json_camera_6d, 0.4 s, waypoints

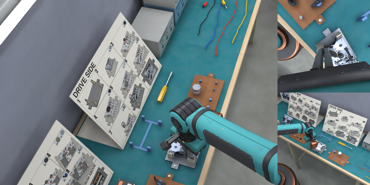R 166 202 1308, 11 61 79, -70 -52 49, 6. Camera 2014, -10 -61 -79
{"arm": {"position": [0.166, 0.202, 1.308], "rotation": [-0.705, 0.603, -0.372, -0.701, -0.515, 0.493], "gripper": 0.006}}

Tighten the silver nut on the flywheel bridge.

{"arm": {"position": [0.167, 0.203, 1.307], "rotation": [-0.384, 0.755, -0.531, -0.917, -0.245, 0.315], "gripper": 0.011}}
